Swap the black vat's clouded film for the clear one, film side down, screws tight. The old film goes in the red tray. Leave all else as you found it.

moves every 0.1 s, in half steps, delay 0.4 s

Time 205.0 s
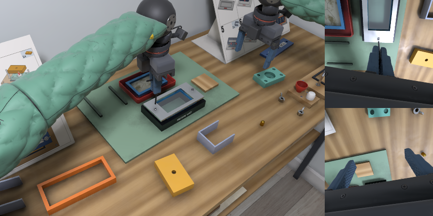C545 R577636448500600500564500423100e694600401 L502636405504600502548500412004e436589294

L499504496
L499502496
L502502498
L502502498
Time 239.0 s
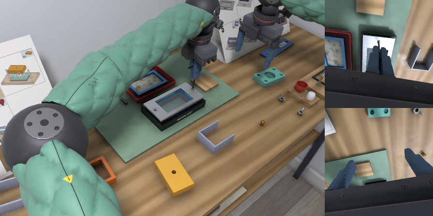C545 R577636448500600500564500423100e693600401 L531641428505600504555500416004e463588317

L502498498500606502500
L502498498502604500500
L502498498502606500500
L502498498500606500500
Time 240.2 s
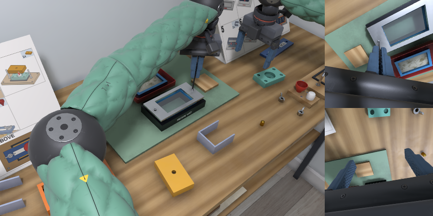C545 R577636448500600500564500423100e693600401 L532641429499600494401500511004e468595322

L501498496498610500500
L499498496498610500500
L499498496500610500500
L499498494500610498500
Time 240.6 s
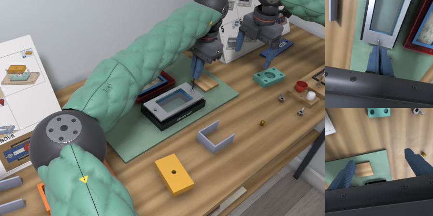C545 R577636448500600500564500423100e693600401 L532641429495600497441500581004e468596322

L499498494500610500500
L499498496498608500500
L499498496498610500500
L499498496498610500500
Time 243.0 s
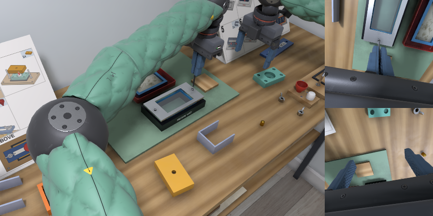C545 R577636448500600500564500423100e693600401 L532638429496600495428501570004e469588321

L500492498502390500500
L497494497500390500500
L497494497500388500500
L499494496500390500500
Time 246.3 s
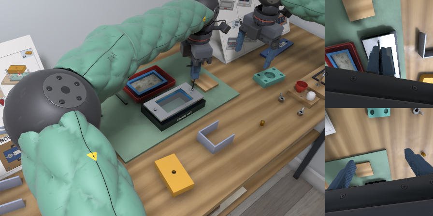C545 R577636448500600500564500423100e693600401 L531641428506600501514500401004e469571315

L501498496500610498500
L501498496500612498500
L501498496500610500500
L501498496500610500500
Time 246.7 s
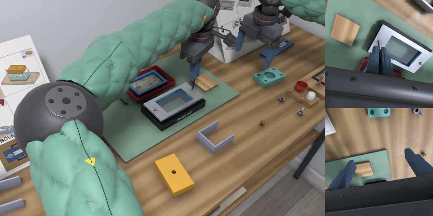C545 R577636448500600500564500423100e693600401 L531641429504600496435499424004e469578318

L501498496500612498500
L501498496498612498500e513524511
L501498496498610498500
L501496496500608500500
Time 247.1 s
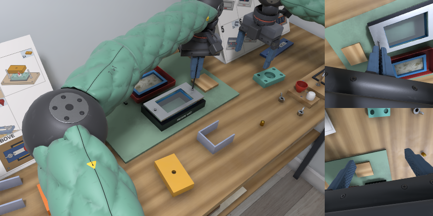C545 R577636448500600500564500423100e693600401 L532641429499600494400499498004e470583320

L499496496500610500500
L499496496500612498500
L499496496498608498500
L499496496498610500500
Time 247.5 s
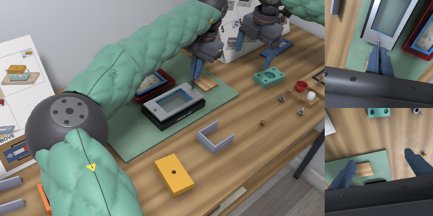C545 R577636448500600500564500423100e693600401 L532642429495600496431500573004e470586321

L501496494500610500500
L499496494500610500500
L499496496498610500500
L499496496498608500500
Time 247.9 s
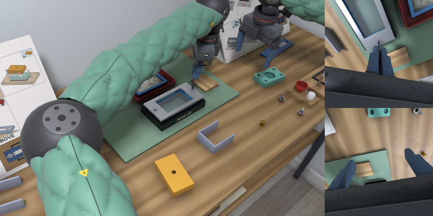C545 R577636448500600500564500423100e693600401 L532642429494600500509500600004e468589320

L499496496500606500500
L499496496500606500500
L499492496498574500500
L499486496498530500500
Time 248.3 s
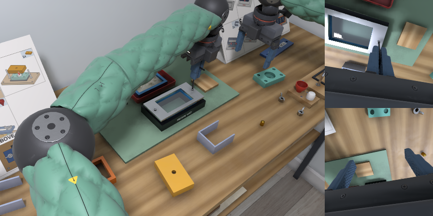C545 R577636448500600500564500423100e693600401 L532642428496600505580500560004e464592319

L501484496500476500500e516490509
L501488496500426502500e521484510
L502492498500400502500
L500494498500392500500
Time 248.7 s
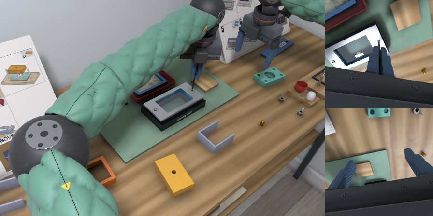C545 R577636448500600500564500423100e693600401 L531641428500600506600500501004e462595319

L500494498500390500500
L500496498500388500500
L500494498502390500500
L500492498502392500500
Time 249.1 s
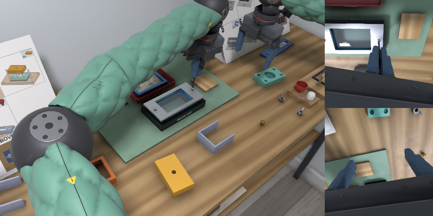C545 R577636448500600500564500423100e694600401 L532639428496600505584501554004e464591319

L502492498500392500500
L502494498500388500500
L500496498500388500500e523494511
L497494497500390500500
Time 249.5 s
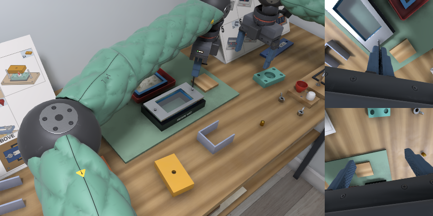C545 R577636448500600500564500423100e693600401 L531639428494600501516500599004e467588320

L497492497500390500500
L500494498500390500500
L500494498500388502500
L499494496500392502500
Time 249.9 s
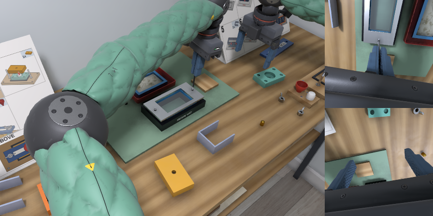C545 R577636448500600500564500423100e693600401 L532639429496600496437501578004e470585321

L499494496502388500500
L499492496502388500500
L499492496500392500500
L499494496500388500500e513484503
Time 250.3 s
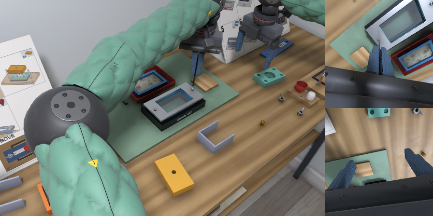C545 R577636448500600500564500423100e693600401 L532638429500600494400500505004e470582320

L500494498500388500500
L500492498500390500500
L499494496500390500500
L499494494500390500500
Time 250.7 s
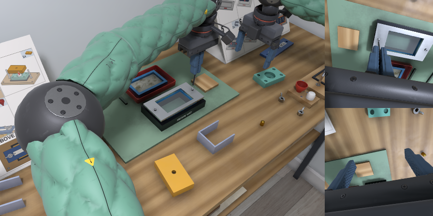C545 R577636448500600500564500423100e693600401 L531637429504600496429500429004e469578318

L499494496500388500500
L499492496502410500500
L501496496500454500500
hold
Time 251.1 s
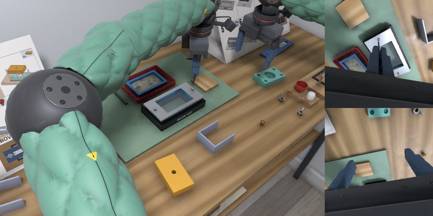C545 R577636448500600500564500423100e693600401 L531637428506600500506500400004e469571316

L500498498500498500500
hold
hold
L499506496
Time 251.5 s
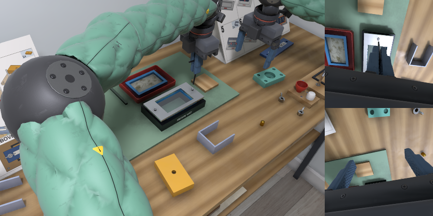C545 R577636448500600500564500423100e693600401 L531636428505600503554500416004e471564314

L500516498
L500516498
L502512498
L501506496
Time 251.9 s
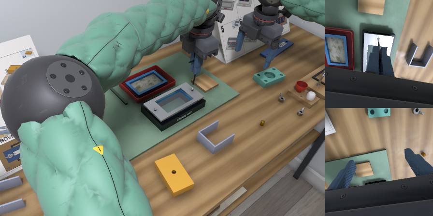C545 R577636448500600500564500423100e693600401 L531636428505600503555500416004e471564314

L501502496
L499500496
L500502498
hold
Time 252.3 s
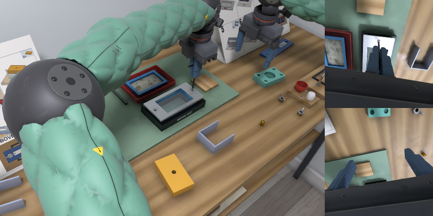C545 R577636448500600500564500423100e693600401 L531641428505600503555500416004e471566314

hold
hold
hold
L499496496500546500500
L499496496500594500500
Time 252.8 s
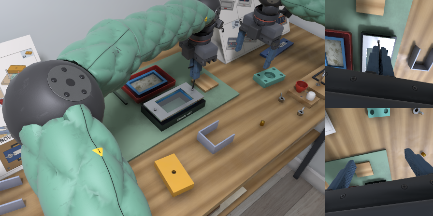C545 R577636448500600500564500423100e693600401 L531642428505600503555500416004e470567314

L500498498500608500500
L500498498500608498500
L502498498500608498500
L502498498502610500500
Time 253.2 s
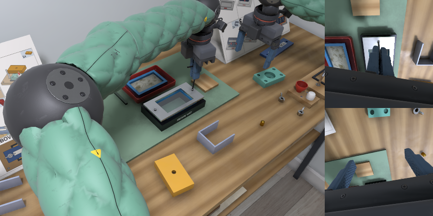C545 R577636448500600500564500423100e693600401 L531641428505600502533500405004e470568315

L501498496502612500500
L501498496500612498500e517534521
L501498496500610498500
L501498496500610500500
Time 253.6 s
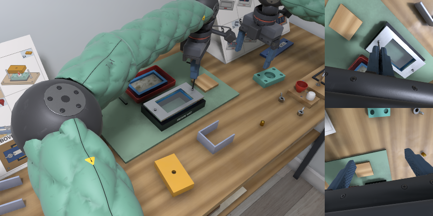C545 R577636448500600500564500423100e693600401 L531641429505600497453499412004e469577318

L501498496500610500500
L501498496498610498500
L501498496498610498500
L501498496500612498500
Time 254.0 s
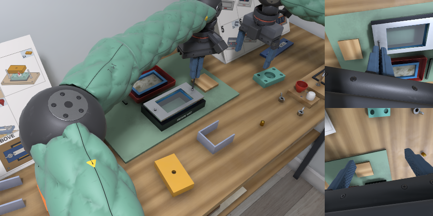C545 R577636448500600500564500423100e693600401 L531641429501600495403500477004e469581319

L499498496500612498500
L499498496500610500500
L499498496500608500500
L499498496498612500500
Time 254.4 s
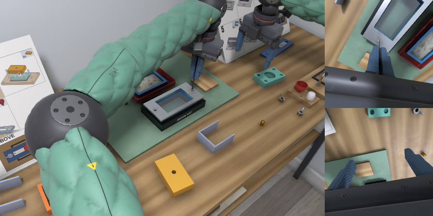C545 R577636448500600500564500423100e693600401 L532641429496600495418500557004e470585321

L499498496498612500500
L499498496500610500500e498518502
L499498494500610500500
L499498496498610500500
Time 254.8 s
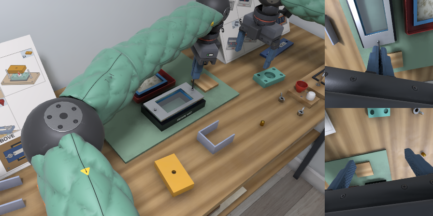C545 R577636448500600500564500423100e693600401 L532641429494600500488500599004e468588321

L499498496498610500500
L499498496498610500500
L499498496500606500500
L499494496500572500500
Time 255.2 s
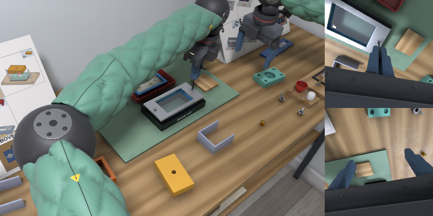C545 R577636448500600500564500423100e693600401 L532642428495600505566499576004e465590319

L499488496
L499484496498476502500
L501486496500426502500
L501492496500400500500
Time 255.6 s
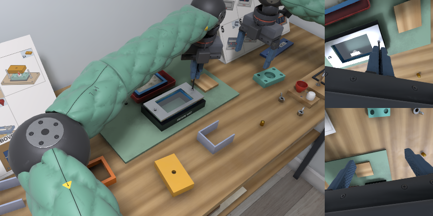C545 R577636448500600500564500423100e693600401 L531642428500600506600500507004e462594318

L500494498500392500500
L500494498500392500500
L502494498500390500500e528488514
L500494498502390500500
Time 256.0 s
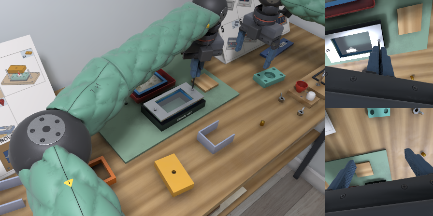C545 R577636448500600500564500423100e693600401 L532640428497600506593500536004e463592319

L502492498502392500500
L501494496500390500500
L500496498500388500500
L500494498500390500500
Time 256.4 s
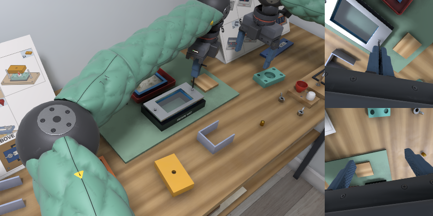C545 R577636448500600500564500423100e693600401 L531639428494600501536501593004e466588320

L499492496500392500500
L499492496500390500500
L498494498500390500500
L500494498500390502500e518490506
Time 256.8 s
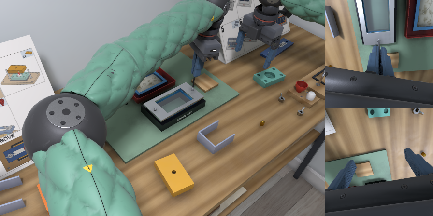C545 R577636448500600500564500423100e693600401 L532639429495600497454500589004e469586321

L499494496500390502500
L499494496500390500500
L500494498502390500500
L500494498500388500500
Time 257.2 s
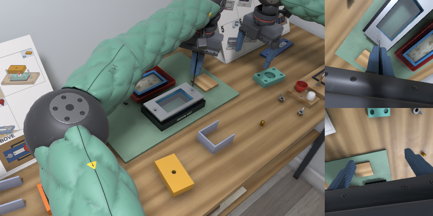C545 R577636448500600500564500423100e693600401 L531638429499600494403501526004e470583320

L499494496500390500500
L499494496500392500500
L499492496500390500500
L499492496500392500500
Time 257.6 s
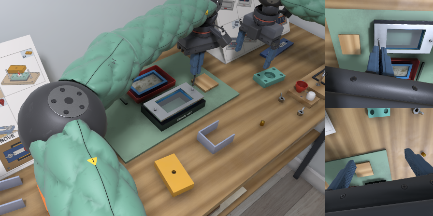C545 R577636448500600500564500423100e693600401 L531638429503600495417500444004e470578319

L501494496500388500500e518472498
L499494496500390500500
L500492498500412500500
L500494498500454500500
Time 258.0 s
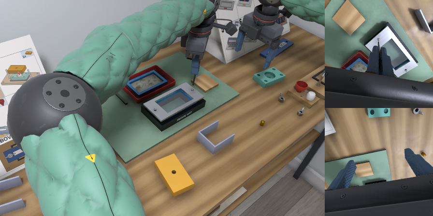C545 R577636448500600500564500423100e693600401 L531637428506600499485500401004e469573316

L499498496
hold
hold
hold
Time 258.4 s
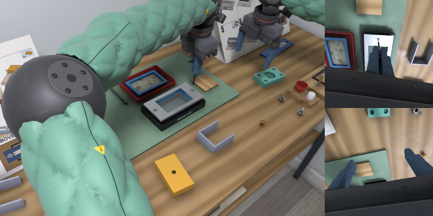C545 R577636448500600500564500423100e693600401 L531636428505600503553500415004e471564314

hold
L502506498
L502516498
L502516498
L500512498
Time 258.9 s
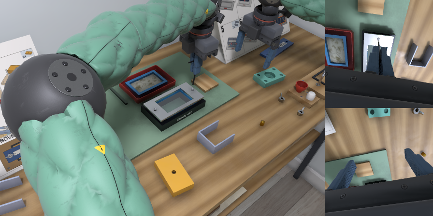C545 R577636448500600500564500423100e693600401 L531637428505600503555500416004e471564313

L499506496
L499502496
L500502498
L500502498
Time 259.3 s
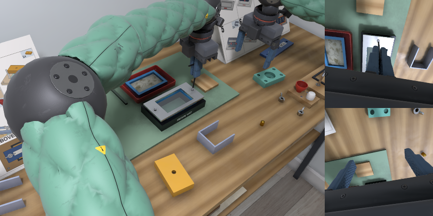C545 R577636448500600500564500423100e693600401 L532640428505600503555500416004e471565314

hold
L499500496
hold
hold
